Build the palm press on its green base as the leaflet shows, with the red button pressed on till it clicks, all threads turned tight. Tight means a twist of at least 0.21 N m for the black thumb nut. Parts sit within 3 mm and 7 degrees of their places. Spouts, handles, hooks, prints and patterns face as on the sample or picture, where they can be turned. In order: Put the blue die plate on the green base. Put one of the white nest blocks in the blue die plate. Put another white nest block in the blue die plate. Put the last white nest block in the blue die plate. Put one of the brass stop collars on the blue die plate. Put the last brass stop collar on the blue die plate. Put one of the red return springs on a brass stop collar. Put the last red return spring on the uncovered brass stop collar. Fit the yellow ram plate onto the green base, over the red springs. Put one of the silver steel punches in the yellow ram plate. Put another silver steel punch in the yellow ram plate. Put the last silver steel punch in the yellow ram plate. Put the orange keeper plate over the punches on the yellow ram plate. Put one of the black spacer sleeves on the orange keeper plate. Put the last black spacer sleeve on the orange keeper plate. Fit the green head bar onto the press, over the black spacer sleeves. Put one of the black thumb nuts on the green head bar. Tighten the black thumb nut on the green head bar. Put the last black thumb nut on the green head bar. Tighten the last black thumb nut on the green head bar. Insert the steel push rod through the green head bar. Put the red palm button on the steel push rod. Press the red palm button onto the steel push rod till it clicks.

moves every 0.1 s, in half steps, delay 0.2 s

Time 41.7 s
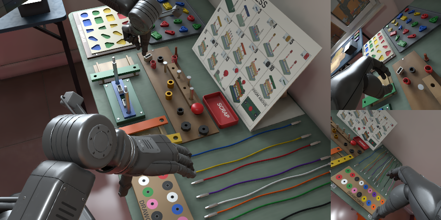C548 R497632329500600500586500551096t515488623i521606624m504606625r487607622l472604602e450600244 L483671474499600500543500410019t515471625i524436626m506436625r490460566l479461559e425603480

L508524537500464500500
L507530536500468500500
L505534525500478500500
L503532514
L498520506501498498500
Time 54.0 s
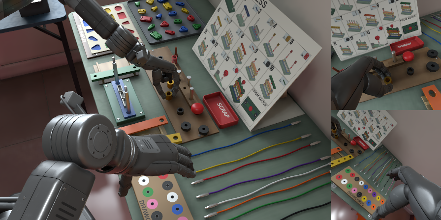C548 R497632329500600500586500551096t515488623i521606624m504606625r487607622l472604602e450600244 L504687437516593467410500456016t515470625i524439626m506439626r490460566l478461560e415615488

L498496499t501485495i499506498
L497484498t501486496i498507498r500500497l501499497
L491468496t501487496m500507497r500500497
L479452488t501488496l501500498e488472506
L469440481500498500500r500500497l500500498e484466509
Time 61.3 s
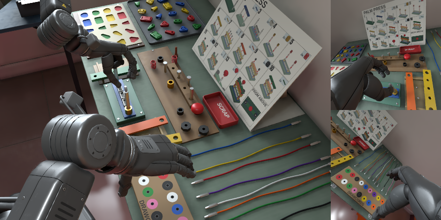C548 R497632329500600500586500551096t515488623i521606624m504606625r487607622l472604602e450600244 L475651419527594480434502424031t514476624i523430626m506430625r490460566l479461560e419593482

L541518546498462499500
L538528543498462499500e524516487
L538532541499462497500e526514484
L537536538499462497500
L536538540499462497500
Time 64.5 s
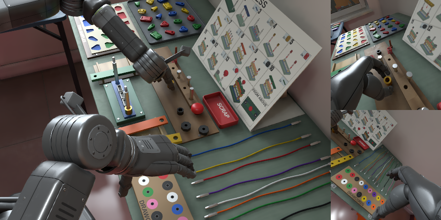C548 R497632329500600500586500551096t515488623i521606624m504606625r487607622l472604602e450600244 L506687450535593510528500404024t515473624i523434626m506434626r490460566l479461560e438617466

Lt500496500i500506500m500505500
Lt500501500m500506500
Lt500496499i500503499m500502499
Lt501489497i499504498m500503498r500500498l501499498
Lt501483495i499505498m500504497r500500497
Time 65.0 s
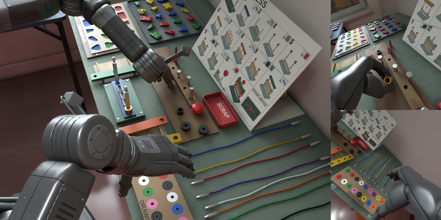C548 R497632329500600500586500551096t515488623i521606624m504606625r487607622l472604602e450600244 L506687450535593510528500404016t515472625i524440626m506440626r490460566l479461560e438617466

L497496501i499506497m500505497l501500497
L494484501501502498500t501485496i499508498m500507497r500500497l501500497
L489468502501506498500r500500497
L479460502500518500500t502486496i499508498r500500497l500500498
L472460502500530500500r500500497l500500498
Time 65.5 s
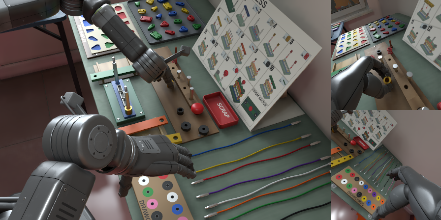C548 R497632329500600500586500551096t515488623i521606624m504606625r487607622l472604602e450600244 L505685450536593510527500404014t515468624i524440626m507439625r490460562l479461556e437616468

L468462504500536500500
L468464504500536500500r500499497l500499498e454466546
L469464503498538499500e454468541
L467466502499538502500e449474542
L466468503500538500500r499499498l500499498e445480540
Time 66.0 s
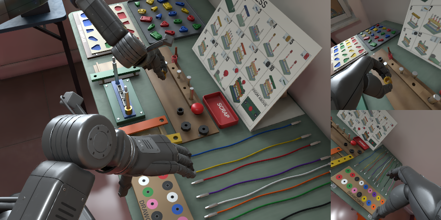C548 R497632329500600500586500551096t515488623i521606624m504606625r487607622l472604602e450600244 L498675450537593499498500400013t515468624i524441626m507439625r490459558l479460553e426607480

L467466502500538500500
L466468503500538500500
L466466503500538500500
L466468503500538500500t503486496r500498499l500499500
L467470502500538500500
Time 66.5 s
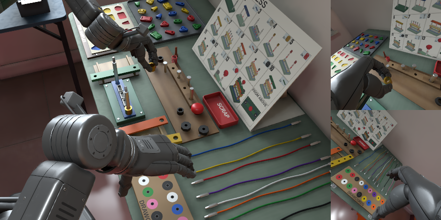C548 R497632329500600500586500551096t515488623i521606624m504606625r487607622l472604602e450601244 L489667450535593486463500407013t515468624i524441626m507439625r490458556l478459551e410603490

L466470500498540499500e427492525
L464470502498538499500
L464470502500538500500
L464472502500538500500
L464472502500538500500
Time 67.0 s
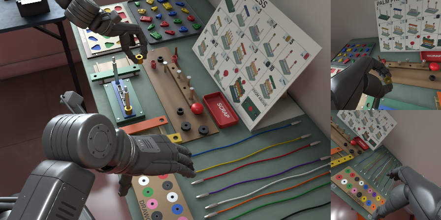C548 R497632329500600500586500551096t515488623i521606624m504606625r487607622l472604602e450600244 L480659450528593475432500426013t516469624i524441626m507439625r490457556l478458551e390602497

L463472501500538500500
L463474501500540500500
L461478500500538500500
L460484499500534500500
L460492499500528500500
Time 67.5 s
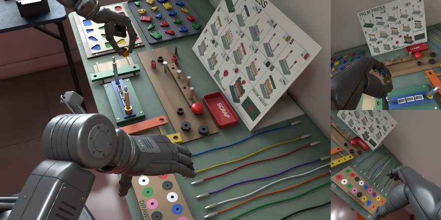C548 R497632330500600500586500551096t515488623i521606624m504606625r487607622l472604602e450600244 L470652450517593467410500455013t516469624i524441626m507439625r490457556l478458551e372605499

L471508499500516500500
L484520501500508500500
L494516501
hold
L498498499
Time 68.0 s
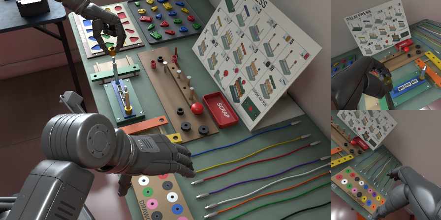C548 R497632330500600500586500551096t515488623i521606624m504606625r487607622l472604602e450600244 L462654450511593464404500472013t516469624i524441626m507439625r490457556l478458551e364608499

hold
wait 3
L500500500
L503504499
L501510498
L498514499
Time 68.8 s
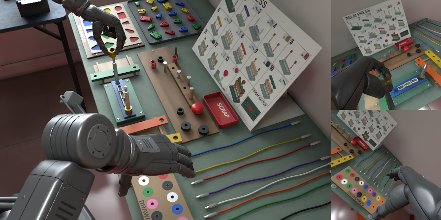C548 R497632330500600500586500551096t515488623i521606624m504606625r487607622l472604602e450600244 L463655450511593464404500472013t516469624i524441626m507439625r490457556l478458551e365608499

L498520499
L500522500
L500520500
L497518501
hold
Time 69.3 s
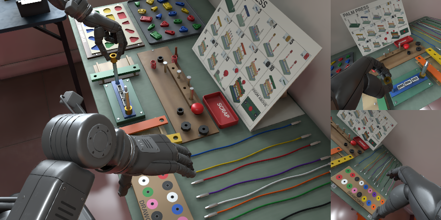C548 R497632330500600500586500551096t515488623i521606624m504606625r487607622l472604602e450600244 L463660450511593464404500472013t516469624i524441626m507439625r490457556l478458551e365609499

hold
L498498499
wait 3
L501498498
hold
hold
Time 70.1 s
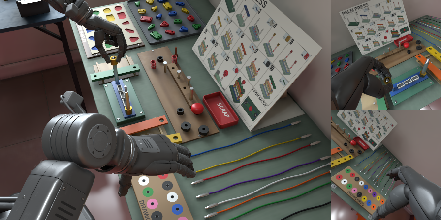C548 R497632330500600500586500551096t515488623i521606624m504606625r487607622l472604602e450600244 L463662450511593464404500472013t516469624i524441626m507439625r490457556l478458551e365610499

hold
L498512499
L498530499
L500546500
L500554500e513502502
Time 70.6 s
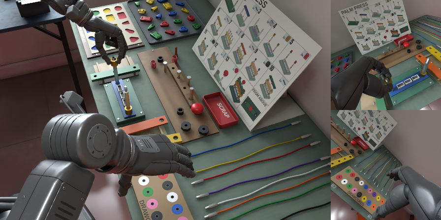C548 R497632329500600500586500551096t515488623i521606624m504606625r487607622l472604602e450600244 L463665450511593464404500472013t516469624i524441626m507439625r490457556l478458551e366610499

L498560499e516502501
L498558499
L498548499
L498536499
L498518499
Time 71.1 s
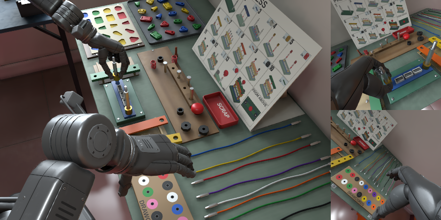C548 R497632330500600500586500551096t515488623i521606624m504606625r487607622l472604602e450601244 L463680450511593464404500472013t516469624i524441626m507439625r490457556l478458551e370612500

hold
hold
Lt501489497i498506498m499504499
Lt500496499i499502499m500501499
Lt500501500i500499500m500499500
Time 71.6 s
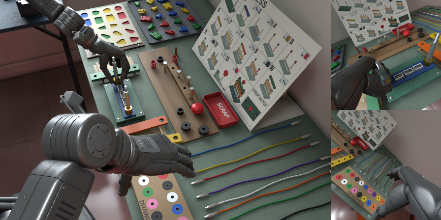C548 R497632330500600500586500551096t515488623i521606624m504606625r487607622l472604602e450601244 L463683450511593464404500472014t516469624i524441626m507439625r490457556l478458551e371612500

Lt500501500
Lt500502500i500498500m500498500
Lt500502500i500498500m500498500
Lt500505500i500493500m500494500r500501501l500501501
Lt500505500i500492500r500501502l500500503
Lt500503500r500502506l500501504
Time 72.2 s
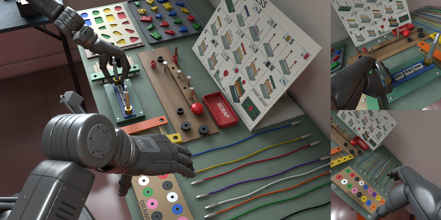C548 R497632330500600500586500551096t515488623i521606624m504606625r487607622l472604602e450601244 L463683450511593464404500472020t516472625i524438626m507436625r490457556l478458551e371612500

Li500497500r500501504l501502506
L500496500r500502507
L500482500r500501505l501501502
L498460499t499500500i500501500r500501504l500500502
L498430499r500500502
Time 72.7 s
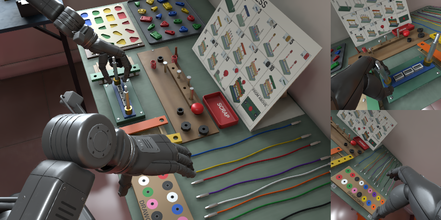C548 R497632330500600500586500551096t515488623i521606624m504606625r487607622l472604602e450601244 L463682450511593464404500472029t516476625i524431626m507432625r490460563l478460558e370612500

L498406499
L498396499
L500394500l501501501
L509408508
L522432518e514480500
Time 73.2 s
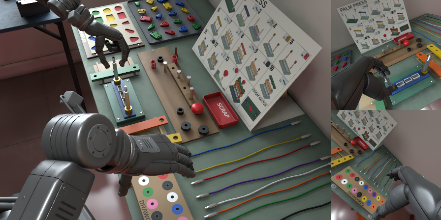C548 R497632330500600500586500551096t515488623i521606624m504606625r487607622l472604602e450601244 L463661450511593465404501472029t515476625i524432626m507432625r490460566l478460559e365609499

L540474533504500501500e530478502
L554510545510500502500e545480502
L562542551518500505500e562480499
L565558550526500508500
L563570549530500509500
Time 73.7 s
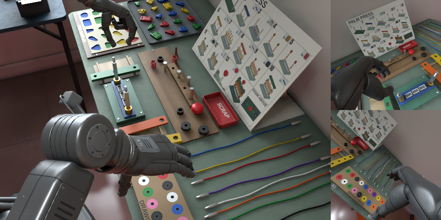C548 R497632330500600500586500551096t515488623i521606624m504606625r487607622l472604602e450600244 L473652458509595469404500472029t515476625i524432626m507432625r490460566l479461560e374604499

L560576544530500509500
L550574537527500507500
L540570530524500504500
L527558521518498503500e544508489
L514540512e530506492
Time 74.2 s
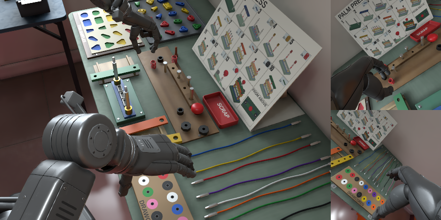C548 R497632330500600500586500551096t515488623i521606624m504606625r487607622l472604602e450600244 L488672471501600494404499472029t515476625i524432626m507432625r490460566l479461560e395604496

L504520505503500499500
hold
hold
hold
hold
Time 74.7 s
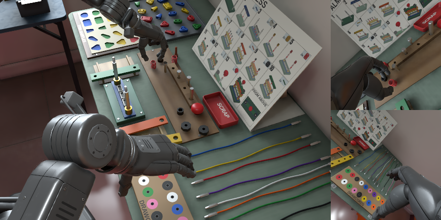C548 R497632329500600500586500551096t515488623i521606624m504606625r487607622l472604602e450601244 L491679474500600500404500472029t515476625i524432626m507432625r490460566l479461560e398604495

L498510499
L498522499
L498526499
L497522501
L497512501
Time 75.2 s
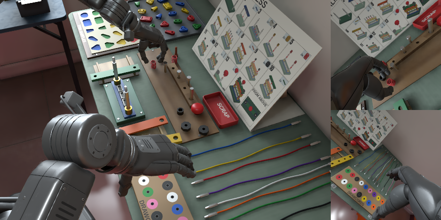C548 R497632329500600500586500551096t515488623i521606624m504606625r487607622l472604602e450601244 L491684474500600500404500472029t515476625i524432626m507432625r490460566l479461560e399606495

hold
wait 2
Lt500494500i500507500m500505500
hold
Lt500494500i499507500m500505500
Lt500495500i499508499m500505500
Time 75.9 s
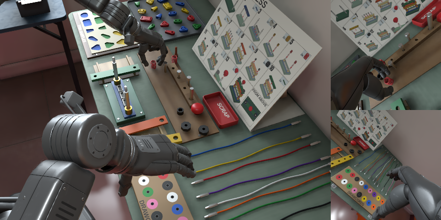C548 R497632330500600500586500551096t515488623i521606624m504606625r487607622l472604602e450601244 L491685474500600500404500472024t515473625i524435626m507434625r490460566l479461560e399607495

Lt500495500i500507500m500505500
Lt500500499i500503500m500505500
Lt501497499i500502499m500501499
Lt501491497i499504498m500503498r500500499l500500499
Lt502485496i499506497m499504497r500500497l500500497
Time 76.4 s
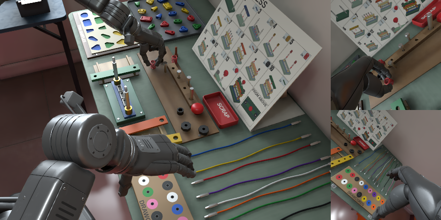C548 R497632329500600500586500551096t515488623i521606624m504606625r487607622l472604602e450601244 L491685474500600500404500472014t514470625i524442626m507440626r490460566l479461560e399607495

Lt502483495i498508497m499506497l501500497
L500490500r500500497
L500478500t501486496m500507498r500500497l501499497
L495458497
L487436491r500500497
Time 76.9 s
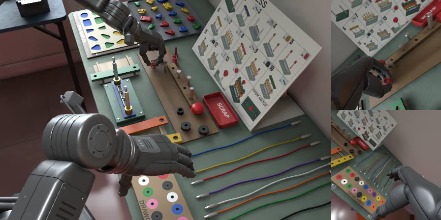C548 R497632330500600500586500551096t515488623i521606624m504606625r487607622l472604602e450601244 L491684474500600500404500472011t515467624i524442625m506440625r490460563l479461557e399606495

L480428484500502500500m500507497r500500497l500500498e479470502
L474436477502506501500
L467442470500514500500r500499497l500500498
L458444466500524500500
L451442459500530500500
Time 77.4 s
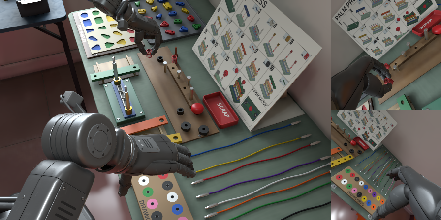C548 R497632329500600500586500551096t515488623i521606624m504606625r487607622l472604602e450600244 L487669470500600500403500475011t515467624i524442625m506440625r490460559l479460553e392601497

L445442452500532500500r499499499l500499499
L445450452499530502500
L449462457499524502500
L452470460500516500500r500498499l500499499
L451476459
